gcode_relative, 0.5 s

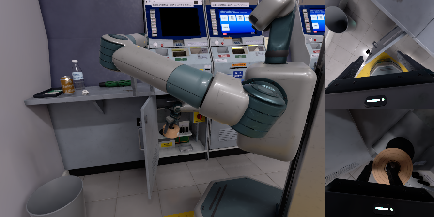R 729 -334 370, 42 -6 -90, -14 -99 -1, 51. L 627 24 791, 0 0 -100, 0 -100 0, 128. Camera 23 676 986, 56 -76 -32, -81 -58 -4

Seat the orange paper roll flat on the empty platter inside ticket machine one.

T1 G91 G1 X26.4 Y-28.5 Z-14.6 A0.5 B0.4 C0.8 S40.7
T2 G91 G1 X0.0 Y-0.5 Z0.0
